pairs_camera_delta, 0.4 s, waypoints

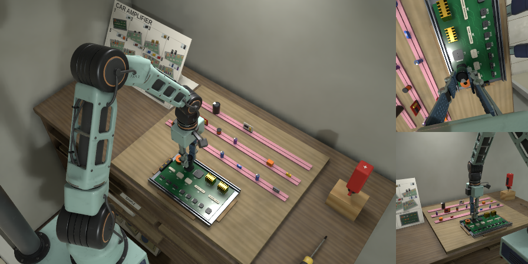R -32 89 1334, 0 64 77, -64 59 -49, 28. Base. Camera 1170, 0 -64 -77

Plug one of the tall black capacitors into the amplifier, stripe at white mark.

position x=+0 y=+3 z=+1 rotation rx=+0.0 ry=+0.0 rz=-0.1 grip=-10 | base forward=+0 left=+0 turn_left=+0.0
